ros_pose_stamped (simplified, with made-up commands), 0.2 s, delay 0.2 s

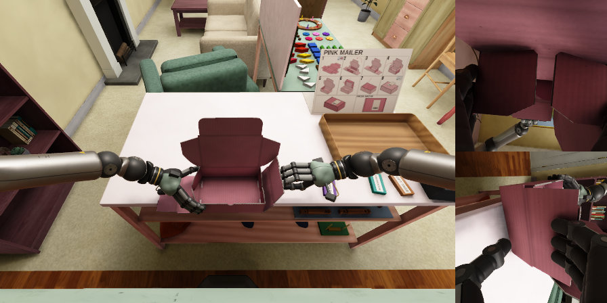R 458 -197 897, -1 89 -45, 1 45 89, 49, tips 0 -34 145, 23 32 146, 0 32 146, -23 33 146. L 454 94 847, -4 -85 -53, 100 -4 -3, 126, tips 0 93 133, 23 -69 147, 0 -72 147, -23 -70 146. Base. Head 0 52. Camera 129 -1 1484, 62 0 -79, 0 -100 0
right_pose: {position: {x: 0.4580, y: -0.1966, z: 0.8972}, orientation: {x: 0.000, y: -0.852, z: -0.523, w: 0.005}}
right_gripper: {position: 0.0489}
right_thumb: {thumb_x: 0.0000, thumb_y: -0.0342, thumb_z: 0.1452}
right_index: {index_x: 0.0230, index_y: 0.0324, index_z: 0.1463}
right_middle: {middle_x: 0.0000, middle_y: 0.0324, middle_z: 0.1463}
right_ring: {ring_x: -0.0230, ring_y: 0.0325, ring_z: 0.1464}
left_pose: {position: {x: 0.4540, y: 0.0940, z: 0.8473}, orientation: {x: 0.625, y: 0.613, z: -0.356, w: 0.327}}
left_gripper: {position: 0.1261}
left_thumb: {thumb_x: 0.0000, thumb_y: 0.0935, thumb_z: 0.1331}
left_index: {index_x: 0.0230, index_y: -0.0688, index_z: 0.1473}
left_middle: {middle_x: 0.0000, middle_y: -0.0718, middle_z: 0.1467}
left_ring: {ring_x: -0.0230, ring_y: -0.0698, ring_z: 0.1464}
base: {forward: 0.0000, left: 0.0000, turn_left: 0.000}
head: {pan: 0.000, tilt: 0.902}

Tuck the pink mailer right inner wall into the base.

right_pose: {position: {x: 0.4582, y: -0.1469, z: 0.8993}, orientation: {x: 0.001, y: -0.851, z: -0.525, w: 0.004}}
right_gripper: {position: 0.0495}
right_thumb: {thumb_x: 0.0000, thumb_y: -0.0346, thumb_z: 0.1453}
right_index: {index_x: 0.0230, index_y: 0.0325, index_z: 0.1468}
right_middle: {middle_x: 0.0000, middle_y: 0.0321, middle_z: 0.1465}
right_ring: {ring_x: -0.0230, ring_y: 0.0324, ring_z: 0.1466}
left_pose: {position: {x: 0.4541, y: 0.0941, z: 0.8456}, orientation: {x: 0.627, y: 0.612, z: -0.353, w: 0.327}}
left_thumb: {thumb_x: 0.0000, thumb_y: 0.0713, thumb_z: 0.1446}
left_index: {index_x: 0.0230, index_y: -0.0329, index_z: 0.1512}
left_middle: {middle_x: 0.0000, middle_y: -0.0691, middle_z: 0.1477}
left_ring: {ring_x: -0.0230, ring_y: -0.0612, ring_z: 0.1484}
base: {forward: -0.0001, left: 0.0000, turn_left: 0.000}
head: {pan: -0.002, tilt: 0.902}
